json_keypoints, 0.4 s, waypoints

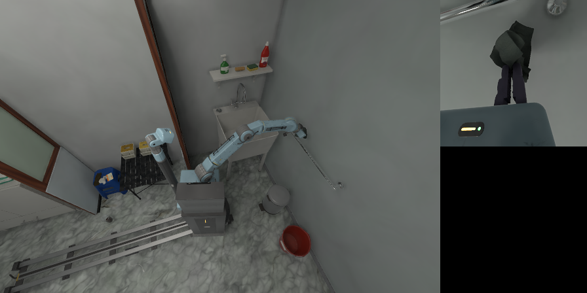R 316 -742 1106, 21 -74 -64, 96 27 0, 5. Base. Camera -516 -94 2057, 60 -2 -80, -3 -100 0
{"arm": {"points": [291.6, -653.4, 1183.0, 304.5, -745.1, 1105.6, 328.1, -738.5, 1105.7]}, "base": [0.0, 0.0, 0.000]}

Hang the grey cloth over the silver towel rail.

{"arm": {"points": [302.8, -699.6, 1164.3, 316.7, -786.4, 1082.0, 335.9, -781.0, 1082.1]}, "base": [0.0, -0.1, 0.000]}
